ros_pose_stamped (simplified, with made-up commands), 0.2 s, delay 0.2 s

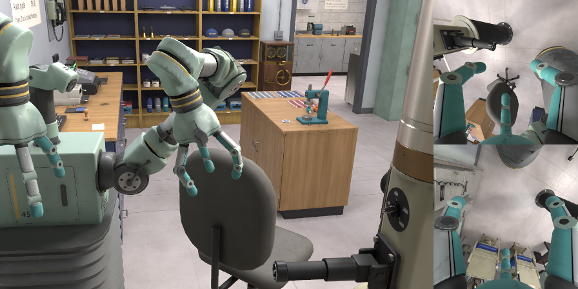R 445 82 1249, 0 0 -100, 0 100 0, 142, tips 0 -82 147, 71 41 147, -71 41 147. L 337 411 1216, 0 32 -95, 56 -79 -27, 84, tips 0 56 147, 41 -23 147, -41 -23 147. Camera 1103 325 1565, -93 11 -35, 11 99 2
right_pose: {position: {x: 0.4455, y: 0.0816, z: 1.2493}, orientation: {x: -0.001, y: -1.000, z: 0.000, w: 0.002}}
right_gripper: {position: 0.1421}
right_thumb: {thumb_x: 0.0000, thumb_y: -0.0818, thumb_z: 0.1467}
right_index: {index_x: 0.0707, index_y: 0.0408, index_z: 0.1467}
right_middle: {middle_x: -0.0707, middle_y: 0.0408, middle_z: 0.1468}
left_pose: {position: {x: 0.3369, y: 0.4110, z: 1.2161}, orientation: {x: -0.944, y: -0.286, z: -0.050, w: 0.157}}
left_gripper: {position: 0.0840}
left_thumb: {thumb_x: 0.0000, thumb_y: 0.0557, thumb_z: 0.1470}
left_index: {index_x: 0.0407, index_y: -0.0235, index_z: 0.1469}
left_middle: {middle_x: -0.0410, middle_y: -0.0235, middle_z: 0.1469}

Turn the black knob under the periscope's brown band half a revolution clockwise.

right_pose: {position: {x: 0.4457, y: 0.0817, z: 1.2486}, orientation: {x: -0.001, y: -1.000, z: 0.000, w: 0.001}}
left_pose: {position: {x: 0.3447, y: 0.4706, z: 1.1903}, orientation: {x: -0.770, y: -0.546, z: -0.191, w: 0.269}}
left_gripper: {position: 0.0593}
left_thumb: {thumb_x: 0.0000, thumb_y: 0.0396, thumb_z: 0.1470}
left_index: {index_x: 0.0300, index_y: -0.0171, index_z: 0.1470}
left_middle: {middle_x: -0.0301, middle_y: -0.0171, middle_z: 0.1470}
